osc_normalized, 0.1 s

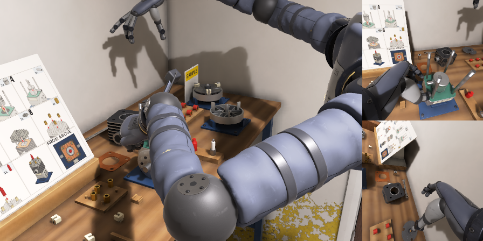R 654 -325 1092, 0 0 -100, 85 52 0, 85, tips 11 -9 123, 21 90 125, 3 90 125, -18 145 97, -39 126 82. L 532 24 922, -8 -58 -81, -99 12 1, 27, tips 15 -17 125, 15 -75 126, 6 -43 74, -10 -40 66, -21 -39 59. Base. Camera 225 842 1380, 24 -88 -42, -97 -26 -1

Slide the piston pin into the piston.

[0.000, 0.000, 0.000, 0.000, 0.000, 0.000, -0.76, 0.000, 0.000, 0.000, 0.000, 0.000, 0.000, 0.000, 0.000, 0.000, 0.000, 0.000, 0.000, 0.000, 0.000, 0.000, -0.025, 0.023, 0.000, -0.031, 0.004, -0.038, 0.29, 0.001, -0.017, 0.000, 0.000, 0.000, 0.000, 0.000, 0.000, 0.000, 0.000, 0.000, 0.000, 0.000, 0.000, 0.000, 0.000, 0.000, 0.000]
